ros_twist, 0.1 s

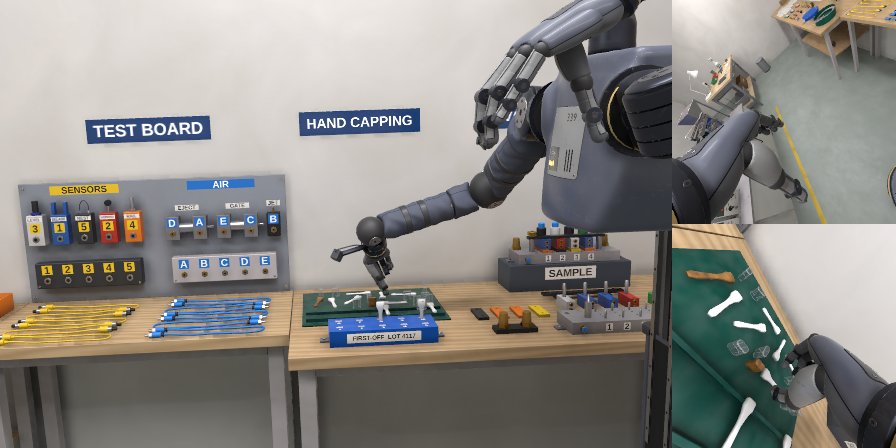R 369 -613 52, -36 -11 -93, 17 -99 5, 18, tips 15 24 125, 15 70 125, 7 44 74, -10 40 66, -21 39 59. L 292 365 485, 0 0 -100, -100 0 0, 96, tips 15 12 123, 21 -106 124, 4 -106 125, -13 -107 122, -28 -104 102. Base. Camera 519 995 505, -2 -99 -17, -100 2 -4

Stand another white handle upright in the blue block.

right_twist: {linear: {x: -0.006, y: -0.044, z: -0.028}, angular: {x: 0.20, y: -0.18, z: -0.38}}
right_gripper: {position: 0.018}
right_thumb: {thumb_x: 0.000, thumb_y: 0.000, thumb_z: 0.000}
right_index: {index_x: 0.000, index_y: 0.000, index_z: 0.000}
right_middle: {middle_x: 0.000, middle_y: 0.000, middle_z: 0.000}
right_ring: {ring_x: 0.000, ring_y: 0.000, ring_z: 0.000}
right_little: {little_x: 0.000, little_y: 0.000, little_z: 0.000}
left_twist: {linear: {x: 0.000, y: 0.000, z: 0.000}, angular: {x: 0.00, y: 0.00, z: 0.00}}
left_gripper: {position: 0.096}
left_thumb: {thumb_x: 0.000, thumb_y: 0.000, thumb_z: 0.000}
left_index: {index_x: 0.000, index_y: 0.000, index_z: 0.000}
left_middle: {middle_x: 0.000, middle_y: 0.000, middle_z: 0.000}
left_ring: {ring_x: 0.000, ring_y: 0.000, ring_z: 0.000}
left_little: {little_x: 0.000, little_y: 0.000, little_z: 0.000}
cmd_vel: {linear: {x: 0.000, y: 0.000}, angular: {z: 0.00}}
